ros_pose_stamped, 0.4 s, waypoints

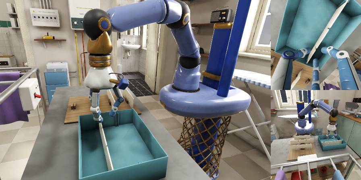R 582 285 119, -1 1 -100, 100 -1 -1, 36, tips 0 -26 147, 23 13 147, -22 13 147. Base. Camera 635 708 353, -32 -88 -34, -94 33 3
pose: {position: {x: 0.5820, y: 0.2847, z: 0.1192}, orientation: {x: -0.709, y: -0.705, z: -0.001, w: 0.009}}
gripper: {position: 0.0356}
thumb: {thumb_x: 0.0000, thumb_y: -0.0258, thumb_z: 0.1470}
index: {index_x: 0.0226, index_y: 0.0128, index_z: 0.1465}
middle: {middle_x: -0.0222, middle_y: 0.0127, middle_z: 0.1466}
base: {forward: 0.0000, left: 0.0000, turn_left: 0.000}

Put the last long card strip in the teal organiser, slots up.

pose: {position: {x: 0.5466, y: 0.1399, z: 0.1215}, orientation: {x: -0.713, y: -0.702, z: 0.002, w: 0.005}}
gripper: {position: 0.0363}
thumb: {thumb_x: 0.0000, thumb_y: -0.0257, thumb_z: 0.1463}
index: {index_x: 0.0229, index_y: 0.0129, index_z: 0.1465}
middle: {middle_x: -0.0229, middle_y: 0.0128, middle_z: 0.1467}
base: {forward: 0.0000, left: 0.0001, turn_left: 0.000}
